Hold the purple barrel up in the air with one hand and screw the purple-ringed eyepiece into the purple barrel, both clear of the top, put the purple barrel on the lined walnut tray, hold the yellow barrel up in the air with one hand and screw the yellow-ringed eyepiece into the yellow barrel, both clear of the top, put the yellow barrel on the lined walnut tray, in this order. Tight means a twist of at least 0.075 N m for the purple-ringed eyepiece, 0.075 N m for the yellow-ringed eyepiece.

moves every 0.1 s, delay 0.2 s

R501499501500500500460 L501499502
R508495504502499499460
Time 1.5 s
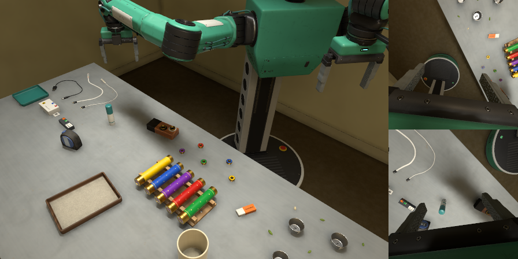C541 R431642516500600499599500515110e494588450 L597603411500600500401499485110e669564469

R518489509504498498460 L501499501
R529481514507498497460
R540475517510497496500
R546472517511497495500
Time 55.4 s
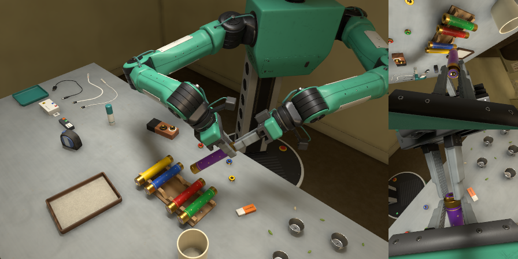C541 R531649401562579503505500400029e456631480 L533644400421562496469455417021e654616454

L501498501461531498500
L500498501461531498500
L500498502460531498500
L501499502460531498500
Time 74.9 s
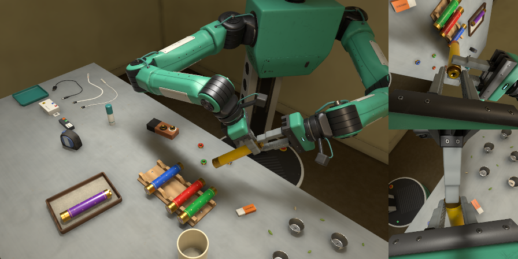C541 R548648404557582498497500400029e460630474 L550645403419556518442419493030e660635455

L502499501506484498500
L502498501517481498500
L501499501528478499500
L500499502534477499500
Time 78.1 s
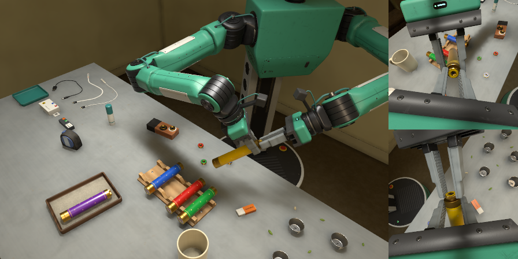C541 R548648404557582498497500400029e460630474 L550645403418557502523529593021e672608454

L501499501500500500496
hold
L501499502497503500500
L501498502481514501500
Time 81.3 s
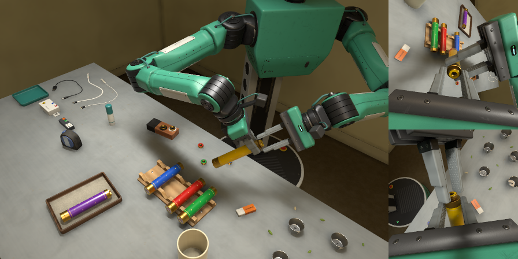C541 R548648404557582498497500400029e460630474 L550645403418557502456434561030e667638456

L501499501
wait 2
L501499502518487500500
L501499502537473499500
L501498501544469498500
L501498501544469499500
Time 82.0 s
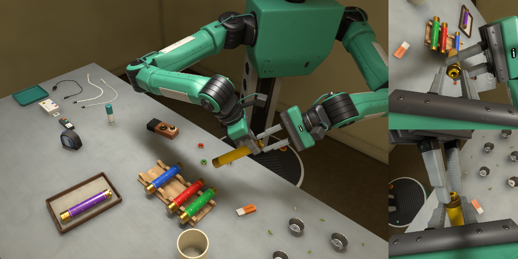C541 R548648404557582498497500400029e460630474 L550645403418557503451428549030e667638456

L501499502544469499500
L501499502544469499500
L501499501544469499500e502491499
L501499501544469499500
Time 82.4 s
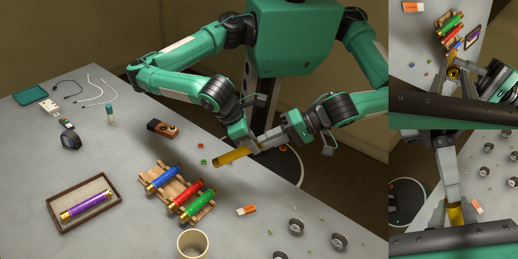C541 R548648404557582498497500400029e460630474 L550645403418557502445423469030e668635456

L501498502544469499500
L501499502544470499500
L501499501543470499500
L501499501544469499500
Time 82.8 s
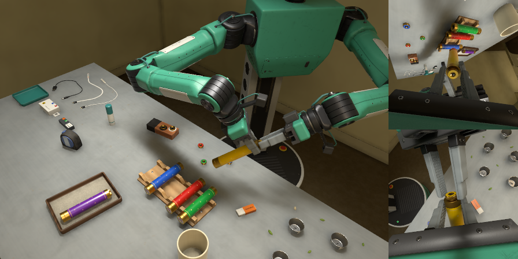C541 R548648404557582498497500400029e460630474 L550645403418557502475468409030e670631455

L501499502544469498500
L501498502544469498500
L501498501544469499500
L501499501543469499500
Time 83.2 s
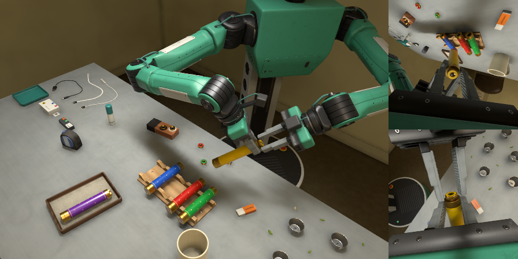C541 R548648404557582498497500400029e460630474 L550645403418557503520534408030e671627455

L501499501543469498500
L501499502544469499500
L501499502544469499500
L501498502544470499500
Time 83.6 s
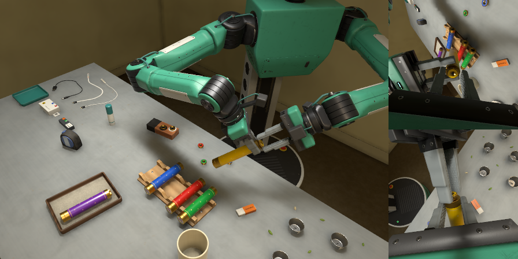C541 R548648404557582498497500400029e460630474 L550645403418557502551575457030e672622454

L501498501544470499500
L501499501544469498500
L501499501544469498500e497482500
L501499502540472499496
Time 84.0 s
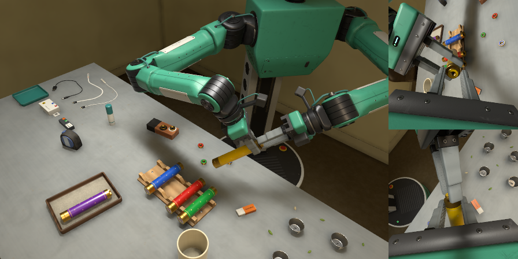C541 R548648404557582498497500400029e460630474 L550645403418557503551572547030e672616454

L501499502525482499500
L501499501509494499496
L501498501
L501499502500500500496
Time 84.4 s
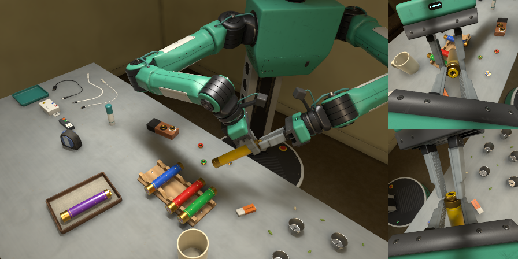C541 R548648404557582498497500400029e460630474 L550645403418557502524531592026e672609454

hold
L501499502500500500496
hold
L501499501500500500505
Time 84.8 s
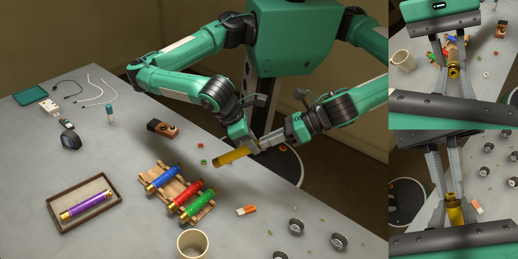C541 R548648404557582498497500400029e460630474 L550645403418557502523529593021e672609454

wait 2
L501499502481513501500
L501499502462527502500
L501499501456531502500
L501499501456531502500
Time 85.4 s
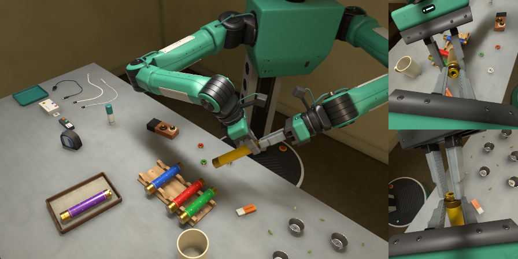C541 R548649404557582498497500400029e460630474 L550645403418557502535547581021e672610454

L501499502456531502500
L501499502455531502500
L501499502456531502500
L501499502456531502500
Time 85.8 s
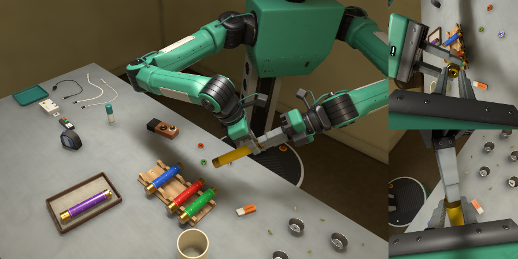C541 R548649404557582498497500400029e460630474 L550645403418557503557581511021e672618454

L501499502456531502500
L501499502456531502500
L501499502456531502500
L501499501456531502500
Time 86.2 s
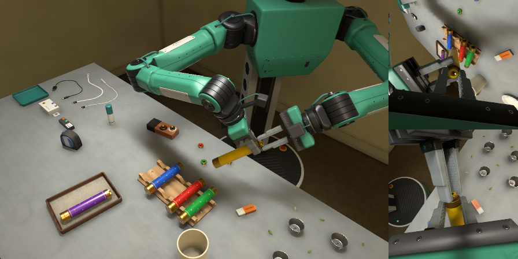C541 R548649404557582498497500400029e460630474 L550645403418557503542563434021e671624454

R500498501 L501499501456531501500
L502499501456531501500
L502499501456531502500
L502500501456531502500
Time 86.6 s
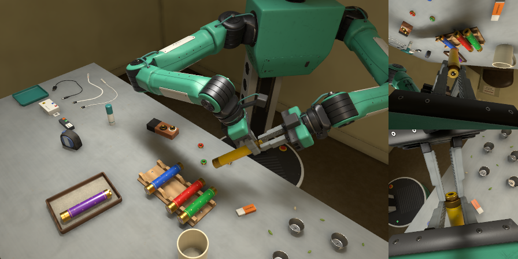C541 R548649404557582498497500400029e460630474 L550645403418558502499503400021e670629455

L502499501456531501500
L502499501456531501500
L501499501455531502500
L501499501455530502500
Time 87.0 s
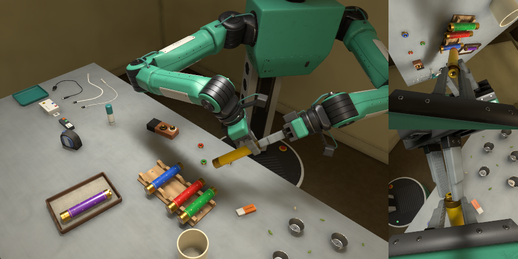C541 R548649404557582498497500400029e460630474 L550645403418557503457442431021e669633455

L502499501456530501500
L502499501456531501500
L501499500456531502500
L501499500459529502510
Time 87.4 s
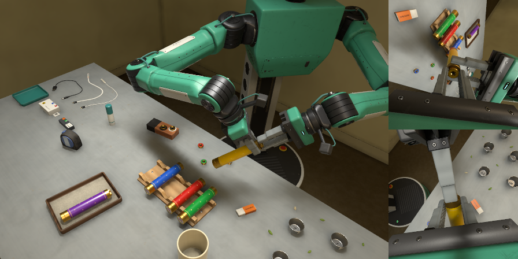C541 R548649404557582498497500400029e460630474 L550645403418557503443418507021e668636456

L501498501474517501509
L501498502491506500500
hold
hold
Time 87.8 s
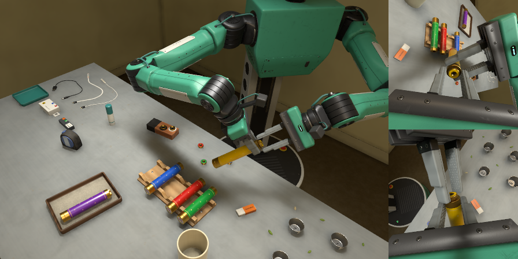C541 R548648404557582498497500400029e460630474 L550645403418557502456434561030e667638456

hold
L501499501519486500500
L501499501538473499500
L501498501543469499500
L501498501543469499500
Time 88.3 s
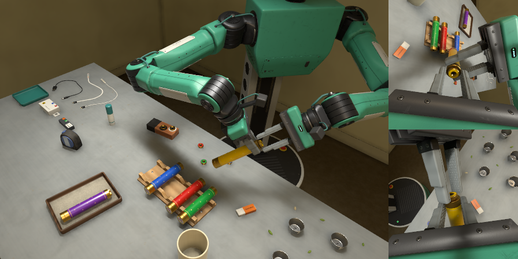C541 R548649404557582498497500400029e460630474 L550645403418557503451428549030e667638456

L501499502544470499500
L501499502544469499500
L501499502544469499500
L501499502544469499500
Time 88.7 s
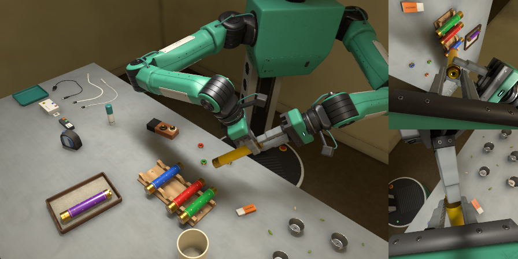C541 R548648404557582498497500400029e460630474 L550645403418557503445422470030e668635456

L501499501544469498500e501489498
L501498501544469499500
L501498501544469499500
L501498501544469499500
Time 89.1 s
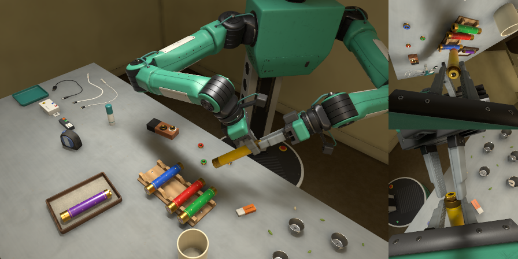C541 R548649404557582498497500400029e460630474 L550645403418558502474467409030e669632455

L501499502544469499500
L501499502544469499500
L501499501543470498500
L501499501543470498500
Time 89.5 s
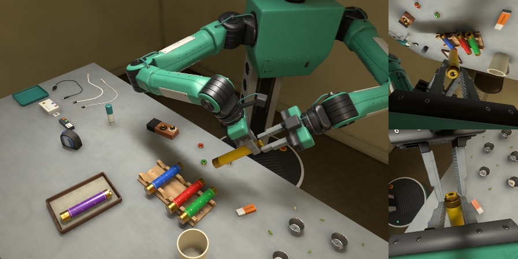C541 R548648404557582498497500400029e460630474 L550645403418557502521534408030e671628455

L501499502544469499500
L501498502544469499500
L501498502544469499500
L501499501544469498500
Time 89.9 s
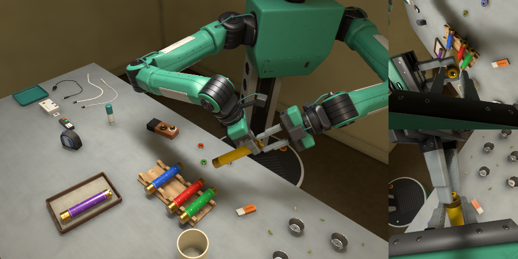C541 R548649404557582498497500400029e460630474 L550645403418557503553578466030e672623454

L501500501544469498500
L501498501544469499500
L501499502544469499500
L501499502541472498496
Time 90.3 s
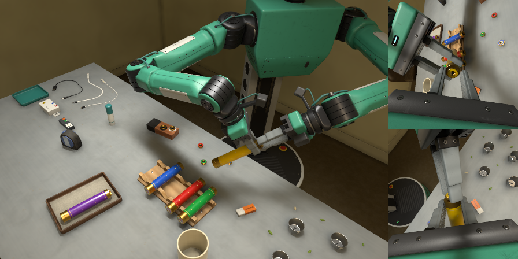C541 R548649404557582498497500400029e460630474 L550645403418557502551572547030e672617454

L501498502525483499500
L501498501508494500496
L501499501501499500500
L501499501500500500496
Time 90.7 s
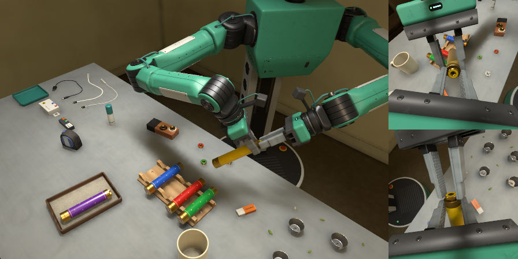C541 R548648404557582498497500400029e460630474 L550645403418557503524531592026e672611454

hold
L501499502500500500496
L501499502500500500505
L501499501496502500500
L501499501481513500500
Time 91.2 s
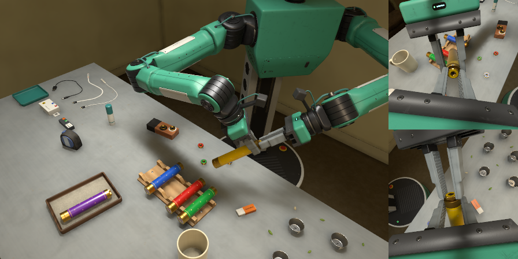C541 R548649404557582498497500400029e460630474 L550645403418557503523529593021e672611454

L501499501465525501500
L501499501457530502500
L501499501456531502500
L501499502456531502500
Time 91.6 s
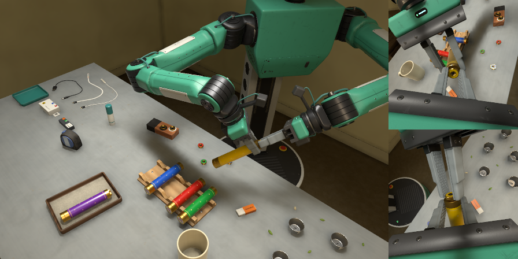C541 R548648404557582498497500400029e460630474 L550645403418557503540553574021e672614454

L501499502456531502500
L501499502455531502500
L501499501455531502500
L501499501456531502500
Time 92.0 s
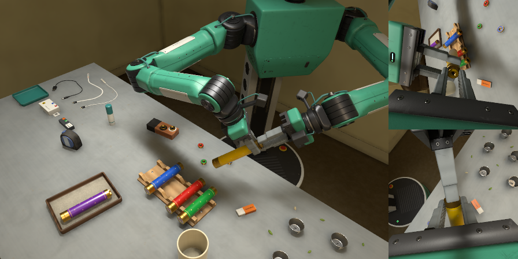C541 R548649404557582498497500400029e460630474 L550645403418557503557582501021e672621454

L501499502456531502500
L501499502456531502500
L501499502456531501500
L501499501456531501500
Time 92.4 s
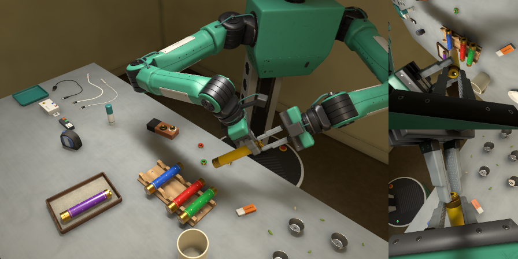C541 R548649404557582498497500400029e460630474 L550645403418557502537557427021e671627454

L501499501456531502500
L502499501456531502500
L502499501456531501500
L501499501456531501500
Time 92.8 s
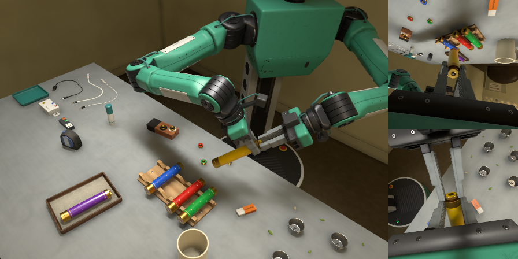C541 R548649404557582498497500400029e460630474 L550645403418557502493494400021e669631455

L501499501456531501500
L501499501456531501500
L501499501456531502500
L501499501456531502500
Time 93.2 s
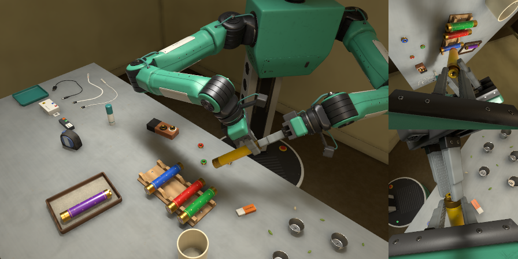C541 R548649404557582498497500400029e460630474 L550645403418557503457442431021e668634455

L502499501455531501500
L501499501455531501500
L501499501459528502510
L501499501475517501500
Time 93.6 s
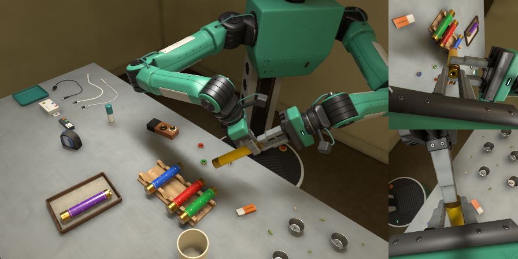C541 R548649404557582498497500400029e460630474 L550645403418557503443418507021e667637456

L501499501491506500500
L501498502
hold
hold
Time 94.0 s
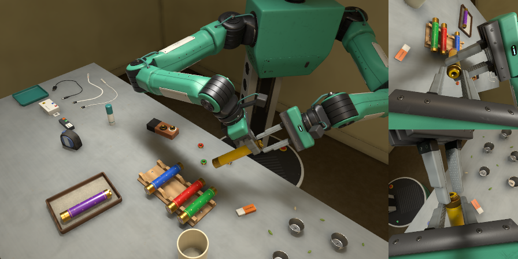C541 R548648404557582498497500400029e460630474 L550645403418558502456435561031e666638456

hold
L501499501519487500500
L501499501538474499500
L501499501543469499500
L501498501543469499500
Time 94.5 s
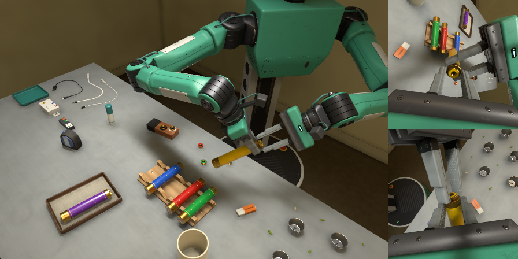C541 R548648404557582498497500400029e460630474 L550645403418557503451428549031e667638456

L501498502544469499500
L500499502545469499500e500491498
L500499502544469499500
L501499502544469499500
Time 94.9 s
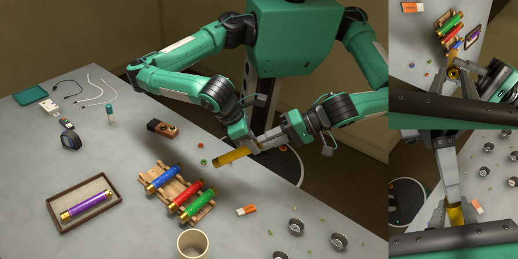C541 R548649404557582498497500400029e460630474 L550645403418557502445422469031e668636456

L501498502544469499500
L501498501544469499500
L501499501544470498500
L502499501544469498500
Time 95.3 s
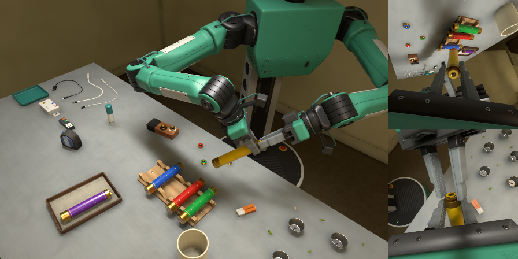C541 R548649404557582498497500400029e460630474 L550645403418557502475467409031e669632455

L501498502543469499500
L501499501543469499500
L501499501544469499500
L501499502544469499500
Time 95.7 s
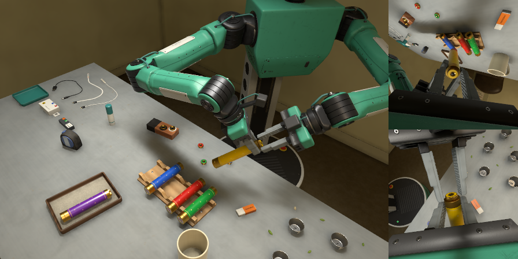C541 R548649404557582498497500400029e460630474 L550645403418557502520533408031e670628455

L501499502544469498500
L501498501544469498500
L501499502544469499500
L501499502543469499500
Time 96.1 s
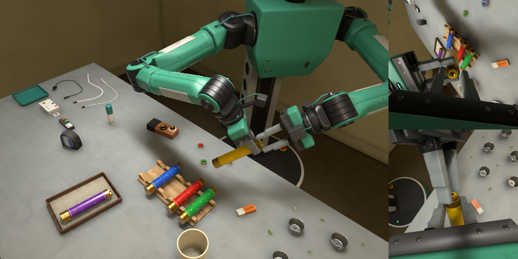C541 R548649404557582498497500400029e460630474 L550645403418557502554578467031e671623454

L501499501544470499500
L501498501544470499500
L501499502544469498500
L501498502541471498496
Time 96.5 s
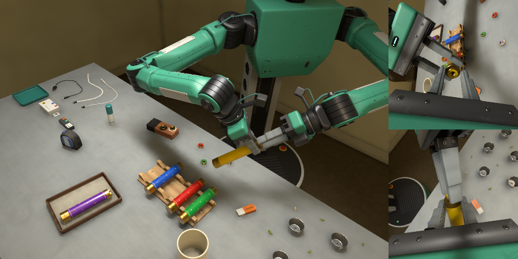C541 R548648404557582498497500400029e460630474 L550645403418557502551572547031e672618454

L501498501525482499500
L501499501509494500496
L501500501501499500496
L501499501500500500496
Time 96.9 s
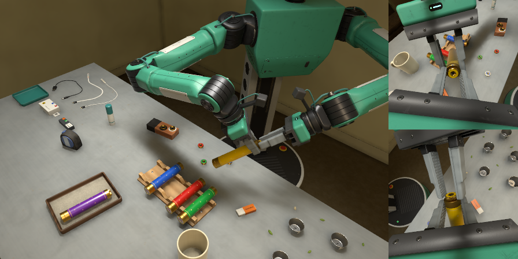C541 R548648404557582498497500400029e460630474 L550645403418557502524531592027e672611454

L501498502500500500496
hold
L501499502499500500496
hold
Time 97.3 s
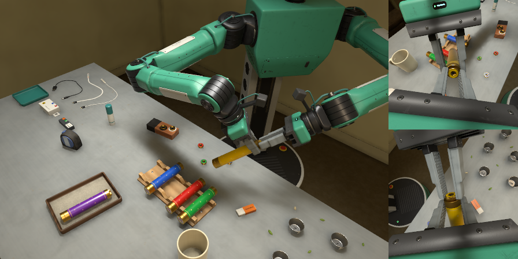C541 R548648404557582498497500400029e460630474 L550645403418557503523529593021e672611454

L501499501500500500505
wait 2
L501499502481514501500
L501499502462527502500
L501499501456531502500
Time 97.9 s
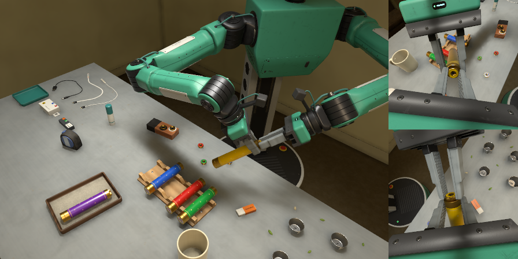C541 R548649404557582498497500400029e460630474 L550645403418557502523529593021e672611454

L501498501456531501500
L501498502456530502500
L501499502456531502500
L501499502456531502500
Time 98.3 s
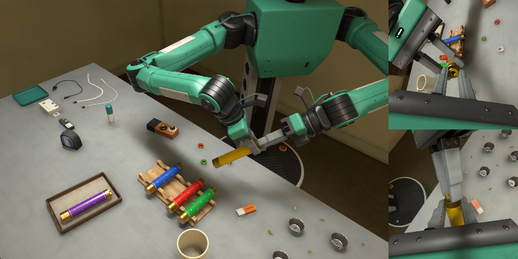C541 R548649404557582498497500400029e460630474 L550645403418557503551570550021e672618454

L501499502456531502500
L501499502456531501500
L501499502456531501500
L501499502456531502500
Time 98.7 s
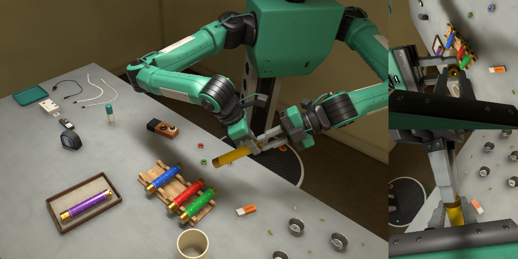C541 R548649404557582498497500400029e460630474 L550645403418557502552576460021e671624454

L502499502456531502500
L502499501456531501500
L502499501456531501500
L501500501456531501500
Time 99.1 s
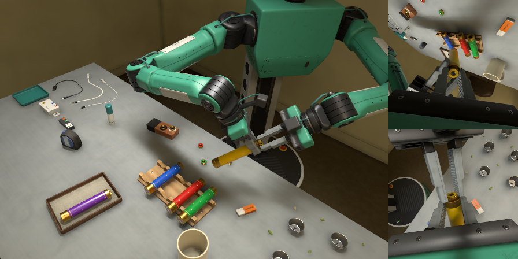C541 R548649404557582498497500400029e460630474 L550645403418557502517528406021e670629455

L502500501456531501500
L502499501456531501500
L502499501456531501500
L501499501456531501500
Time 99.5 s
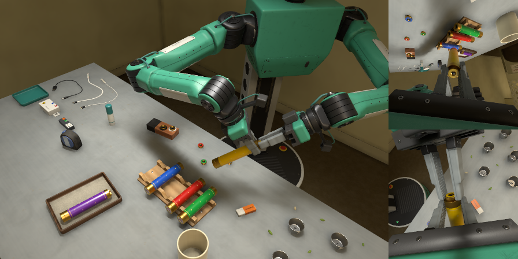C541 R548649404557582498497500400029e460630474 L550645403418557502471462412021e669633455

L501499501455531501500
L501499501455531502500
L502499500456531502500
L502499500456531501500
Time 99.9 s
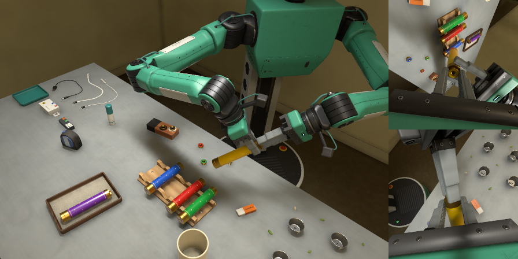C541 R548649404557582498497500400029e460630474 L550645403418557502444421476021e667636456

L501499501459528501510
L501498501474517501500
L501498501491506501500
hold
